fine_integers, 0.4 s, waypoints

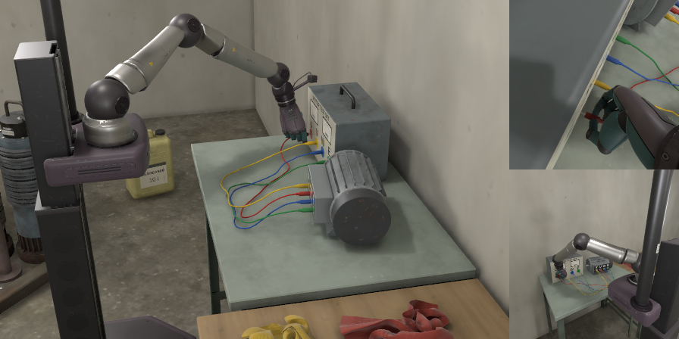R 667 292 50, 31 42 -85, 2 -90 -44, 0, tips 17 35 106, 19 55 108, 7 45 63, -10 43 55, -22 42 50. Base. Camera 140 -1697 1010, 16 87 -46, 98 -19 -2
66704,29181,4975,-26595,759,-4252,0,1750,3497,10610,1881,5469,10803,668,4478,6277,-1008,4301,5530,-2198,4219,5036,0,0,0

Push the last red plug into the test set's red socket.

67182,29265,5180,-26596,827,-3985,31,2056,5960,8915,2475,3054,8601,665,4478,6289,-1032,4371,5476,-2217,4213,5054,-6,3,4
